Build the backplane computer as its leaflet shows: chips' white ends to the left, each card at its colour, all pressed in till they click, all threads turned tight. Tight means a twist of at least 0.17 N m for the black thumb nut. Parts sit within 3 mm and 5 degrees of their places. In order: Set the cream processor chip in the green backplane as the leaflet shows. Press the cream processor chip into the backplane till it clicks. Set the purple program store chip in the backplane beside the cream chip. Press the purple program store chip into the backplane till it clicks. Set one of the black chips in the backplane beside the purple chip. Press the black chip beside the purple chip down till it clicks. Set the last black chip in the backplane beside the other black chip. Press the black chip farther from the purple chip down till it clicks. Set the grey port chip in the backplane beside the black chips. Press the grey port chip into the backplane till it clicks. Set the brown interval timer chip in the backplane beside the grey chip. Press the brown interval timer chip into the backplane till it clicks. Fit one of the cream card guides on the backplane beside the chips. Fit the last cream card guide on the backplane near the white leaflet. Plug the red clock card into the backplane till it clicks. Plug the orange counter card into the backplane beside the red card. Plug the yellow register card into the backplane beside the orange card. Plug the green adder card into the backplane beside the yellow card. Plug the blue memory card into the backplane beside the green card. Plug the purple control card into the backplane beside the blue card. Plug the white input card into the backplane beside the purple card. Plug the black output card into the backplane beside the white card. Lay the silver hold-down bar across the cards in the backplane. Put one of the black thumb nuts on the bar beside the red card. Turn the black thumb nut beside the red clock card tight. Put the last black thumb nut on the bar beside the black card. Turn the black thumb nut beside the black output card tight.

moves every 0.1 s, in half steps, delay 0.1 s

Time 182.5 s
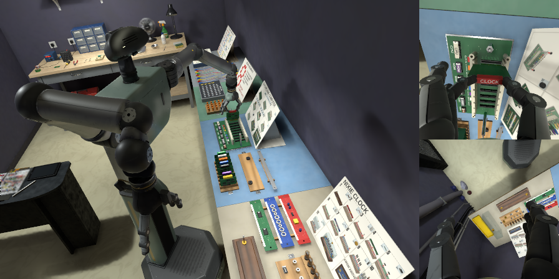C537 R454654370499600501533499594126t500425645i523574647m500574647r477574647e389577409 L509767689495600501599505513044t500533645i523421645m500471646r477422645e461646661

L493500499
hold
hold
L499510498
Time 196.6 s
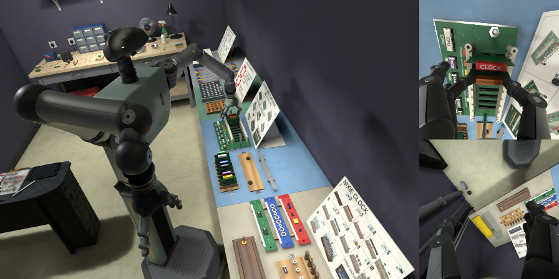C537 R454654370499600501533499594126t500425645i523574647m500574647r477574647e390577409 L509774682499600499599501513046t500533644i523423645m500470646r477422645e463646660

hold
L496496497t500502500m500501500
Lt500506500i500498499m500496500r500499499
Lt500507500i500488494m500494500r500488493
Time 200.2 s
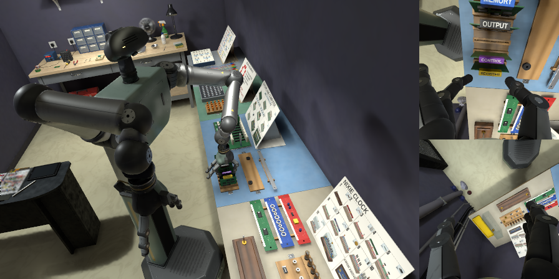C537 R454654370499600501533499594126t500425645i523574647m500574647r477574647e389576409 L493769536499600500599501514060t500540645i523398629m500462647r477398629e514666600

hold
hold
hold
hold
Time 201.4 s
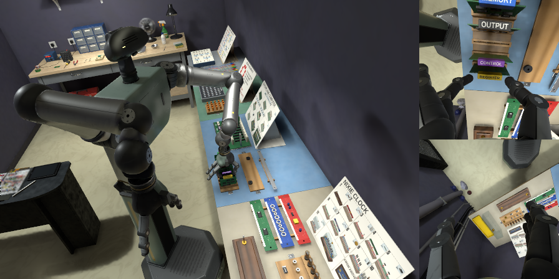C537 R454654370499600501533499594126t500425645i523574647m500574647r477574647e389576409 L493772536499600502599501514059t500539645i523398629m500462647r477398629e514668598

L499514503t500496500m500503500
L499506503t500499500m500501501
Lt500489498i500501501m500518496r500503503
L499502503t500479494i500504503m500532489r500506505e503496496
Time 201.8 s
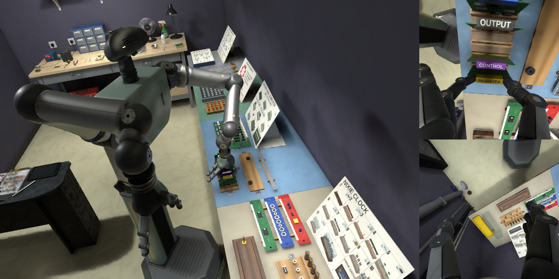C537 R454654370499600501533499594126t500425645i523574647m500574647r477574647e389576409 L493775536498600503599501514048t500535645i523399630m500468647r477397629e513670597

Lt500473491i500507506m500539483r500506505
L499500503t500474492i500507506m500536486r500506505
Li500506505r500506505
Lt500476493i500506504m500534487r500506505
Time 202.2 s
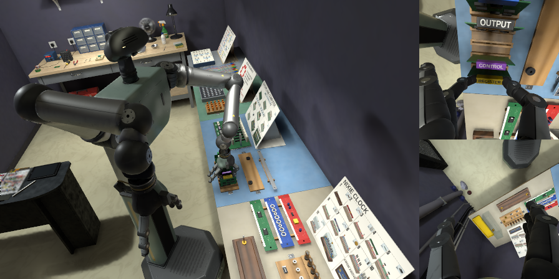C537 R454654369499600501533499594126t500425645i523574647m500574647r477574647e389577409 L493775536498600503599501514043t500532644i523404635m500471646r477403634e514669596

L499496503t500478494i500505503m500532488r500507505
L499474503m500531489
L499450503t500479494i500505503
L499438503i500507504m500530489r500502501
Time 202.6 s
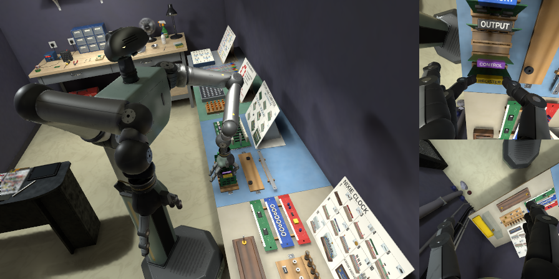C537 R454654370499600501533499594126t500425645i523574647m500574647r477574647e389577409 L493772536498600503599501514044t500532644i523411639m500471646r477410640e514668597

L497436504r500502501e514450497
L500420509500502500500m500530490r500503502e521414492
L505402520i500504502r500504502e516398510
L512396543e501392538
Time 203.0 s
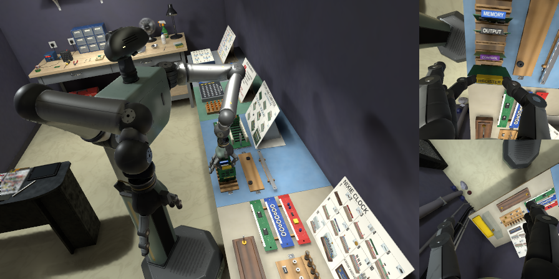C537 R454654370499600501533499594126t500425645i523574647m500574647r477574647e389576409 L494756537499600503599501513044t500532644i523417643m500471646r477413641e517656597

Re505500497 L518402567e483402573
L526424592t500480495i500502501r500502501e461436611
L532452609499500503500m500529490r500503501e440466628
L532478605
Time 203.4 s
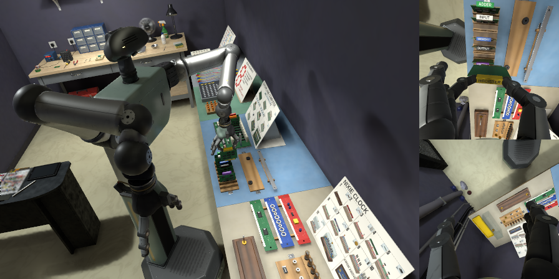C537 R454654369500600501533499594126t500425645i523574647m500574647r477574647e389577409 L498737553498600502599501513044t500532644i523420644m500471646r477417643e513637613

L528494589501500502500t500481495i500501500r500503501
L525504577r500504501
L524506571i500501500m500528490
L525508586500500500500
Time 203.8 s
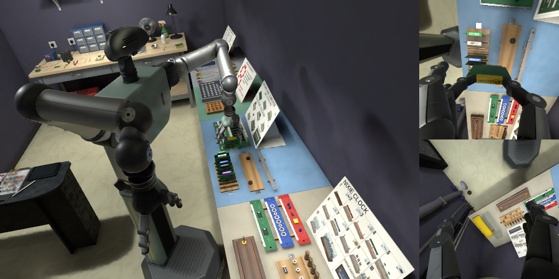C537 R454654370499600501533499594126t500425645i523574647m500574647r477574647e389577409 L505737572497600502599503513044t500532644i523421645m500471646r477422644e500636635

L526510607
L524514624501498502500
L521514628
L518514627500500500500
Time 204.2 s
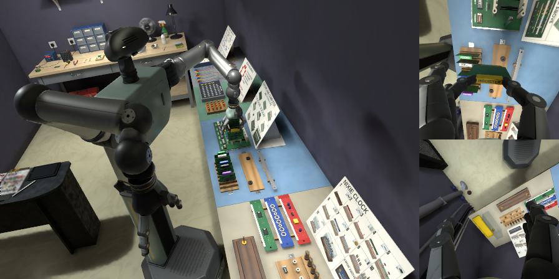C537 R454654370500600501533499594126t500425645i523574647m500574647r477574647e389577409 L510739595495600501599504514044t500532644i523422645m500471646r477423645e482640651

L514514627500500500500
L508512625501500502500
L504512625
L500512627500500500500
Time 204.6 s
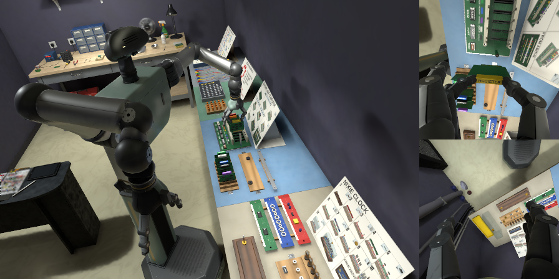C537 R454654370499600501533499594126t500425645i523574647m500574647r477574647e389577409 L513742622494600501599506514044t500532644i523422645m500471646r477423645e464644660

L494514628500500500500
L490514628501500502500
L491514625
L491516622500500500500
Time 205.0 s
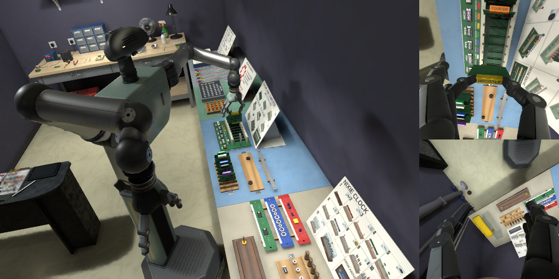C537 R454654370500600501533499594126t500425645i523574647m500574647r477574647e389577409 L512746650493600500599507514044t500532644i523422645m500471646r477423645e452645664

L491522616498500501500
L492548593
L495570558
L497570526
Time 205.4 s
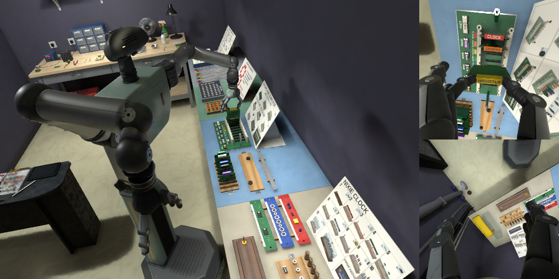C537 R454654370499600501533499594126t500425645i523574647m500574647r477574647e390577409 L510754673492600499599508514044t500532644i523422645m500471646r477423645e453644664

L498552505
L496526497
hold
hold
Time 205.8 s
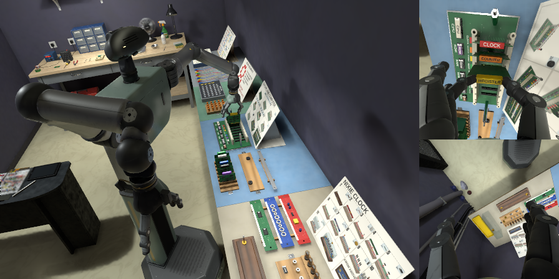C537 R454654370499600501533499594126t500425645i523574647m500574647r477574647e389577409 L510764675492600499599508514044t500532644i523422645m500471646r477423645e459645662

hold
hold
hold
hold
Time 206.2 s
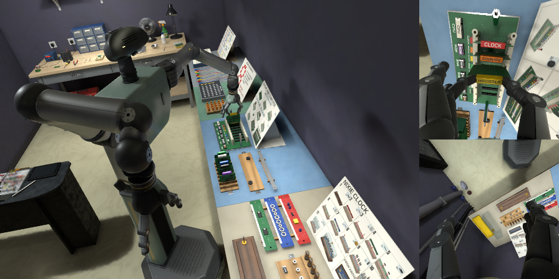C537 R454654370499600501533499594126t500425645i523574647m500574647r477574647e389577409 L510764675492600499599508514044t500532644i523422645m500471646r477423645e459645662

hold
L497498499
hold
hold
hold
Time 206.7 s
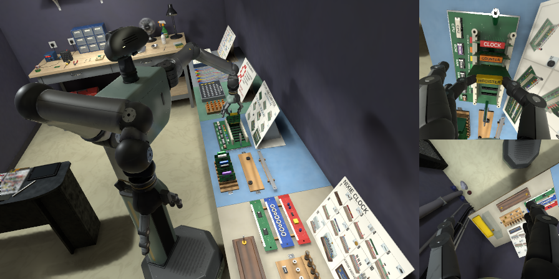C537 R454654370499600501533499594126t500425645i523574647m500574647r477574647e389577409 L510764675492600499599508514044t500532644i523422645m500471646r477423645e459645662

L499498498
L498498496
hold
hold
hold
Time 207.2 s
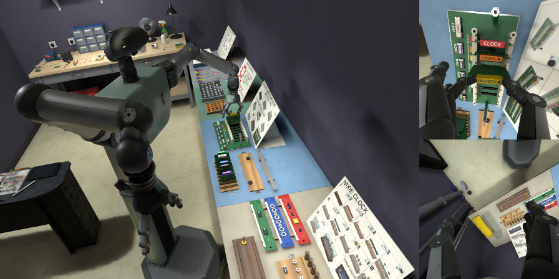C537 R454654370499600501533499594126t500425645i523574647m500574647r477574647e389577409 L510764674492600499599508514044t500532644i523422645m500471646r477423645e459645662

L498504501501502502500
L500510500503502501500
L502512499
L502512499501500497500
L496512500501500493500
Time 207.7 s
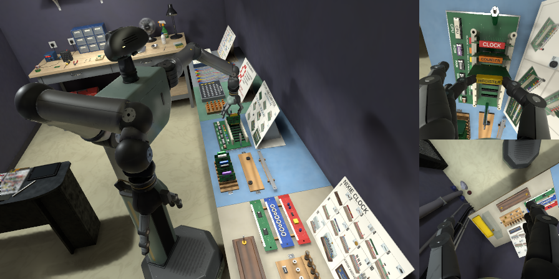C537 R454654370499600501533499594126t500425645i523574647m500574647r477574647e389577409 L511766675492600501599508513044t500532644i523422645m500471646r477423645e461645661

L486510498502500490500
L487504497500500491500
L495498498500500496500
L497498499
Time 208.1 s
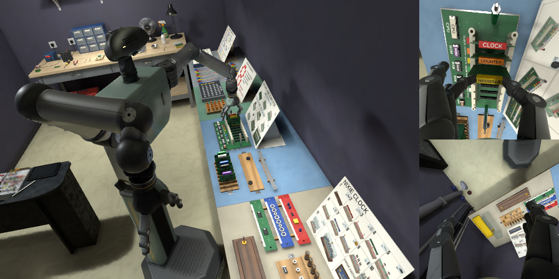C537 R454654370499600501533499594126t500425645i523574647m500574647r477574647e389577409 L510768674496600501599503513044t500532644i523422645m500471646r477423645e458645662

hold
L500500500
L498510501
L496520500
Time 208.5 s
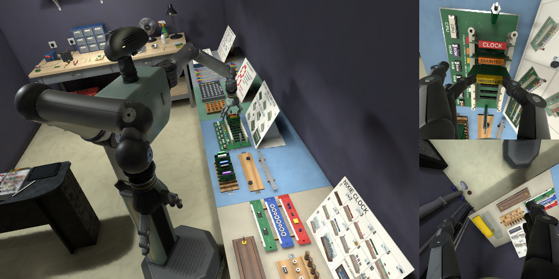C537 R454654370499600501533499594126t500425645i523574647m500574647r477574647e390577409 L510768674498600501599502513044t500532644i523422645m500471646r477423645e458645662

L497522499
L499518498
L497518499
L497520499
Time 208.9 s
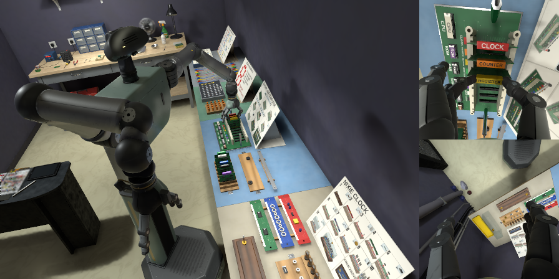C537 R454654370499600501533499594126t500425645i523574647m500574647r477574647e389577409 L510773674497600501599502513044t500532644i523422645m500471646r477423645e461645661

L495522498
L495528498t500480495i500501500m500530490
L495530498t500478494m500533488
L497526499t500481495m500528491
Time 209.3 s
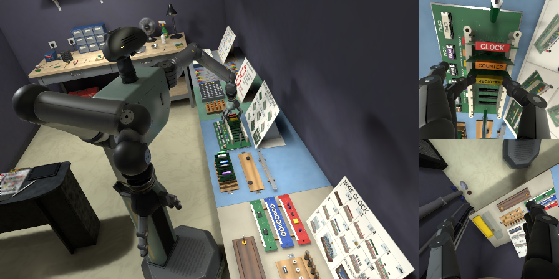C537 R453654369500600501533499594126t500425645i523574647m500574647r477574647e390577409 L510774675499600502599501513044t500532644i523422645m500471645r477423645e463646660

L497514499t500493499i500499500m500510499
L497500499t500500501m500500501
L497496499t500501500m500499500
L496496497t500501500
